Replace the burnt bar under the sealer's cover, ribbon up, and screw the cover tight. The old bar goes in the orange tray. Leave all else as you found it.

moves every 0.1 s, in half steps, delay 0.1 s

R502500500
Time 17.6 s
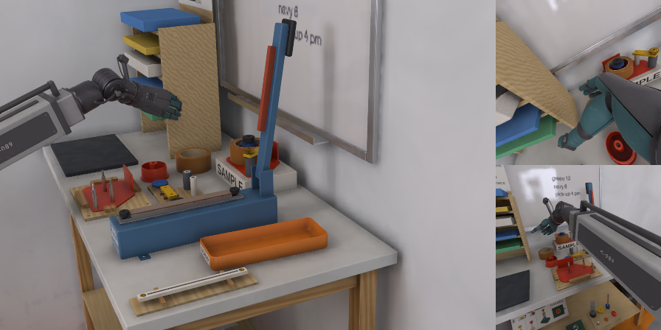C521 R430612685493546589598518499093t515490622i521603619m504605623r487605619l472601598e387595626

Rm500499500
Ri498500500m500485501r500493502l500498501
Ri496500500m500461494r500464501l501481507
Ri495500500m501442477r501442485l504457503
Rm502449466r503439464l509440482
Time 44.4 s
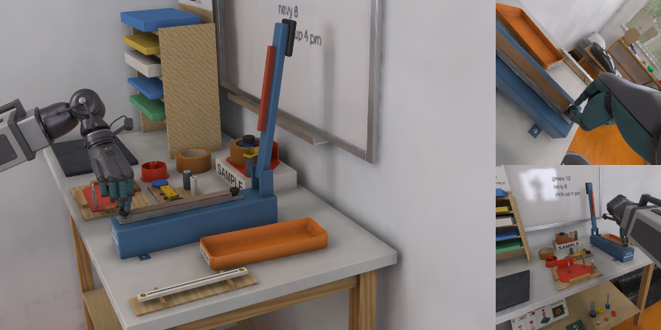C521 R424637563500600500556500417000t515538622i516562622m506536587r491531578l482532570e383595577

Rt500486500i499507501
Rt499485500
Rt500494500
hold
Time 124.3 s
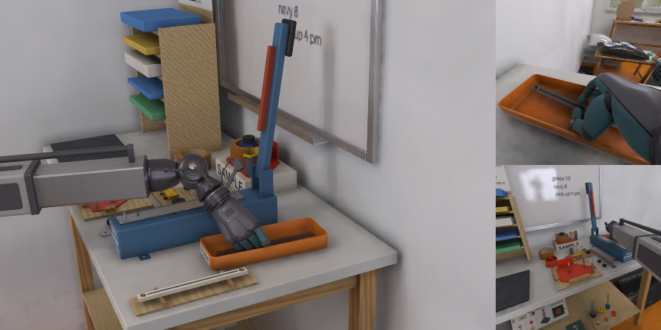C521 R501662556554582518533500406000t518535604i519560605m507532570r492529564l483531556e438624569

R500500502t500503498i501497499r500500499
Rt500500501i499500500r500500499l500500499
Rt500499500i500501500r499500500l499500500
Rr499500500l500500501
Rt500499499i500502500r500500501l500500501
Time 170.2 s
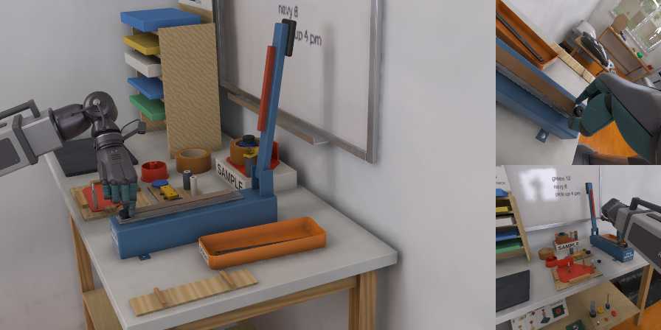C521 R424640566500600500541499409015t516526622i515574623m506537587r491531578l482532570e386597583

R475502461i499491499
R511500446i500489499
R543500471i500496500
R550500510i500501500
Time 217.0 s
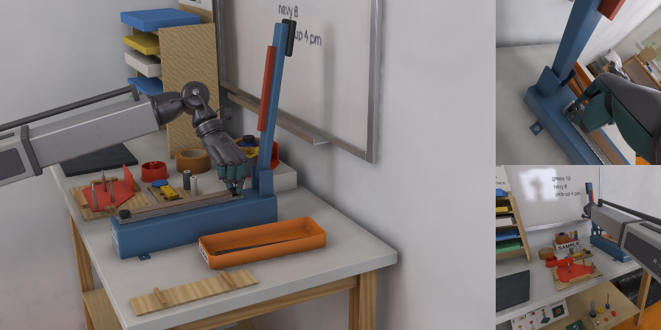C521 R484640590500600500564500423000t515534621i516563622m507532574r492528567l483530558e440595600

R500500502500520500500m500500497r500500496l500501499
R500500500500520500500
R500498500500520500500
R500498500500520500500m500501498r500501498
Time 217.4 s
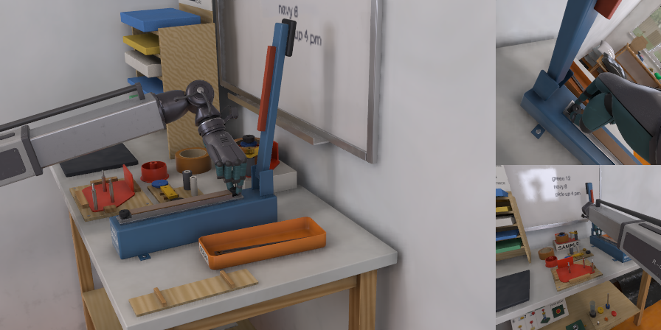C521 R484640590501600500554500416000t512534621i516563622m507532571r492528565l483531557e443595603

R500500500500520500500
R498498500498520502500
R498498498498520502500t511537477r499500498
R498498498500520500500
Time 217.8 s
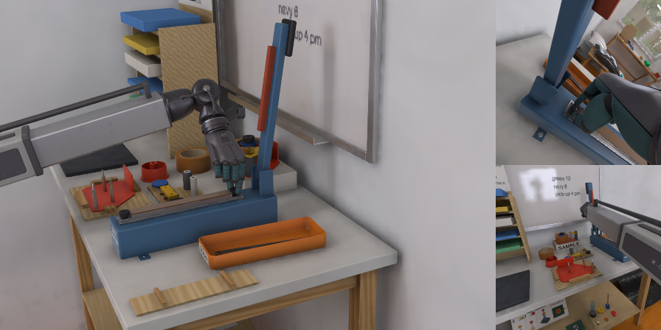C521 R484640590500600500541500409000t510535621i516563622m507533570r492529565l483531557e447595606

R498498498500516500500t513538476
R498498500500510500500
R496498500500508502500
R498498500500498500500
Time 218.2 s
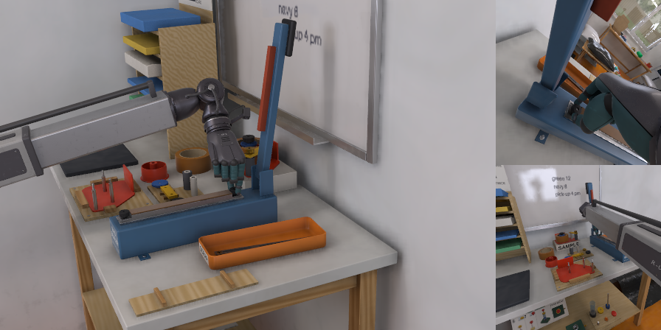C521 R484640590500600500533500406000t511534621i517563622m507533570r492529565l483531557e449595607

Rt515538476l501500500
hold
Rt509537477
Rt506536478
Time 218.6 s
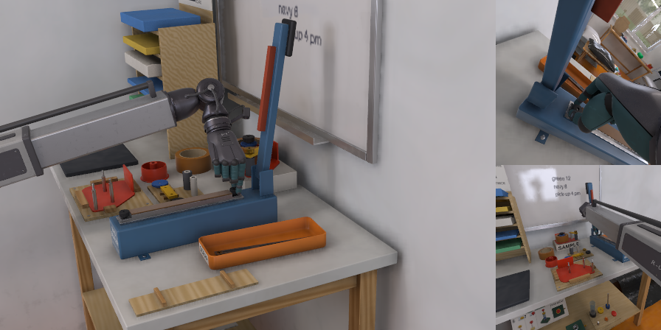C521 R485640589501600499535499406000t526554612i517558621m507533570r492529564l483531557e449595606

R495498509t495518490i508461478
Rt495517490
Ri508461477
Rt496518488i509460476
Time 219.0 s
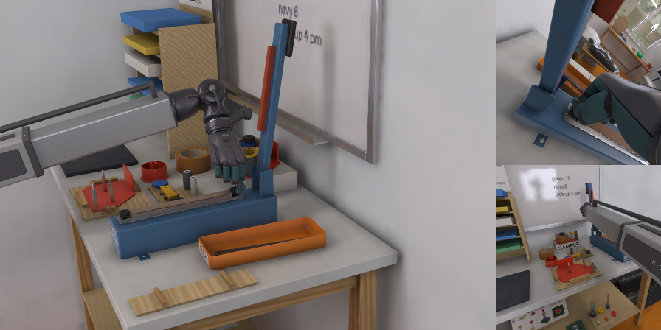C521 R485640589501600500535499406000t526557613i516558621m507533570r492529564l483531556e449595606

hold
Rt497517489i509460477l500500501
Rt493500499i504476490m500500504r500500503l500501504
Rt490469509i499509502m500502507r500501506l500500505
Rt490450509i498531501m500503514r499503512l500501508
R495498509500498500500t489448507i497535499m500502511
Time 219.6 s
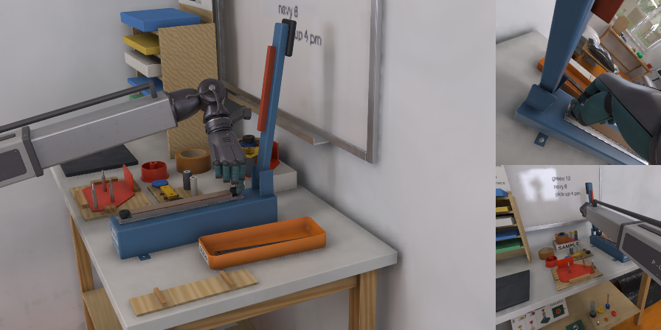C521 R485640589501600500535499406000t526546616i516568623m507534578r492530571l482531562e449595606

Rt488446503i499525499m499502509
Rt496479498i500508499r500501503l500501506
Rt499498499
Rt501506501i500499500l500501505
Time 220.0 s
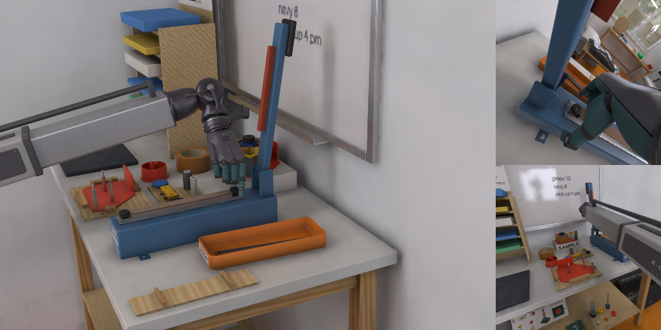C521 R484640590501600500536499407050t515499621i515592622m506536586r491532578l482532569e448595607

Rt500506501i500499500l500500502
hold
Rl500500501
hold
Ri500499500
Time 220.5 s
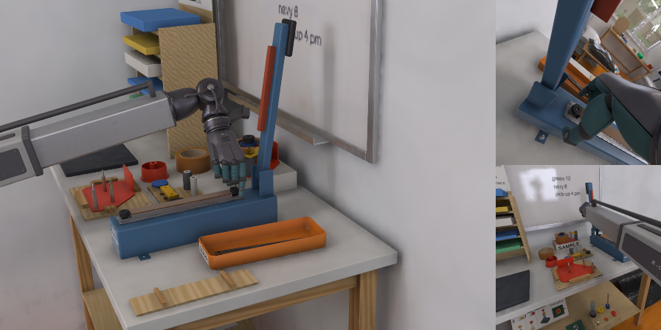C521 R484640590501600500536499407043t515505622i515590622m506536586r491532579l482532570e448595607

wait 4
R500498500
R500490500
R498480500
R498462500
R494450499502500498500
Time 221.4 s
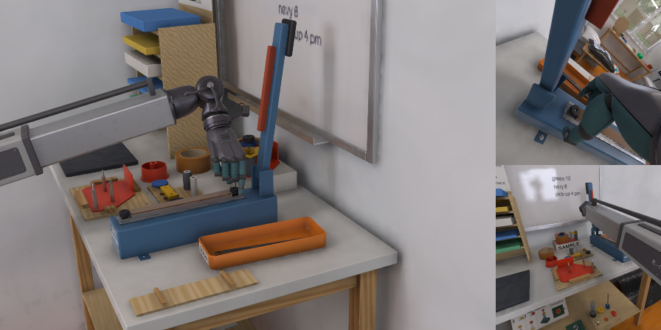C521 R484636590501600500536499407043t515505622i515590622m506536586r491532579l482532570e448592606

R479448495505500489500
R460454489509498479500
R450458486512498470500
R446464485512498468500
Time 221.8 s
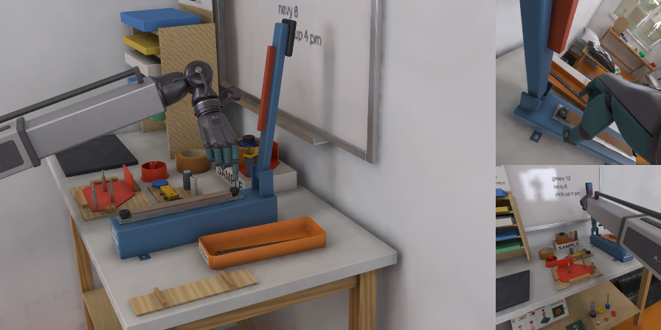C521 R479627588512599505536500407043t515505622i515590622m506536586r491532579l482532570e435584601

R446464485512498468500
R444466485514496468500
R446466485514496468500
R445466483512498468500
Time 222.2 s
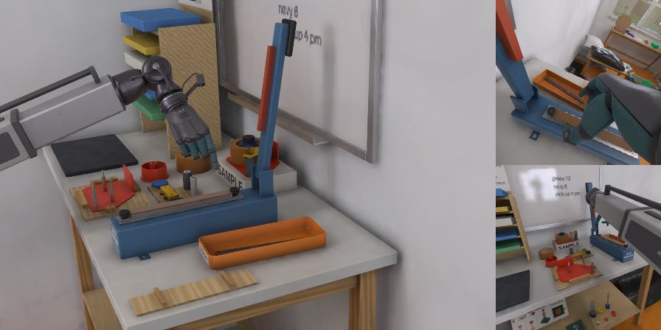C521 R468619585535593515539501408043t515505622i515590622m506536586r491532579l482532570e412582593

R448466484512498470500
R448470486512498470500
R454472488513498472500
R460476489511498476500
